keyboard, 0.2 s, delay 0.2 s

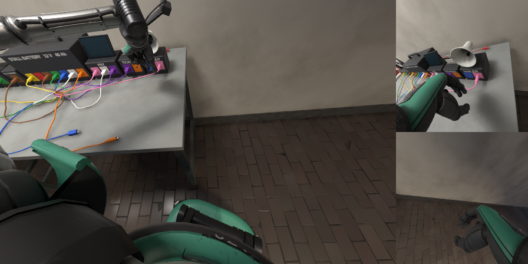R 469 24 68, -1 100 1, 59 0 81, 24, tips 15 27 124, 24 66 125, 6 66 125, -10 40 66, -21 39 59. L -204 283 491, 6 99 11, 66 4 -75, 23, tips 15 -28 124, 24 -66 126, 6 -66 126, -10 -40 66, -21 -39 60. Base. Head 21 46. Camera 383, -7 84 54, 100 8 0

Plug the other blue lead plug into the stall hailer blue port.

L> a1 r2 s11 e14
